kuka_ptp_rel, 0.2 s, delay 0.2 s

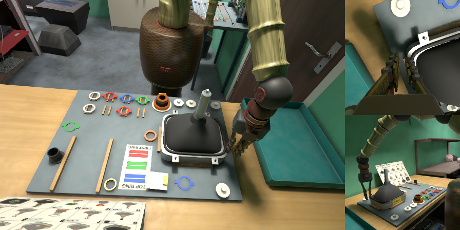R joints -26 46 22 65 0 47 35, 674 320 853, -1 0 -100, -16 -99 0, 14. Torso joints 252. Base. Camera 1040 96 1400, -66 -1 -75, -13 99 10

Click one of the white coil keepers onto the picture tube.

PTP_REL {A1 -0.05, A2 -0.39, A3 -0.19, A4 0.10, A5 -0.01, A6 0.47, A7 0.05}
GRIP(14.6)
